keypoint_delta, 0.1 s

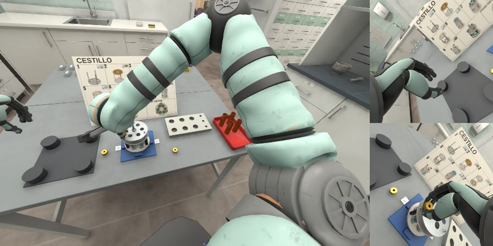R -191 380 297, 1 100 0, -45 0 89, 19, tips 11 24 104, 20 55 105, 5 56 105. L -418 294 243, 1 100 0, 30 0 -95, 28, tips 13 -19 105, 20 -59 106, 5 -60 106. Base. Camera 496, 7 71 70, 100 -9 0

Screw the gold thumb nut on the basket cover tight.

R502500502508501511489501484t500501500i500500500m500500500 L501500501499500499499500499t500500500i500500500m500500500 B500500500
